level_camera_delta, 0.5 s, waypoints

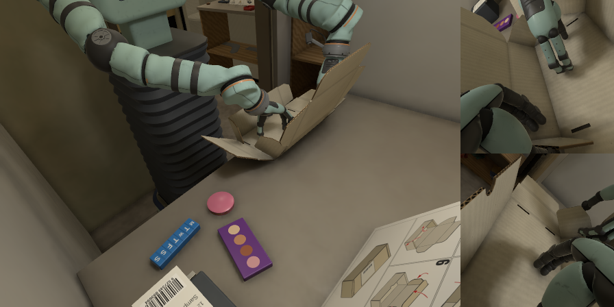R 66 431 596, 2 100 0, 89 -1 45, 63, tips 13 1 104, 18 77 106, 4 77 105. L 207 383 651, 7 98 19, 41 -21 89, 30, tips 13 -17 104, 18 -59 105, 4 -60 105. Base. Camera 1286, -8 63 77, 99 12 0

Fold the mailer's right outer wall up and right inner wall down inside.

R498512499500500502504t502501500i500500500m498510501 L495502492500500499486t500494500i500509500m500509500 B500500500
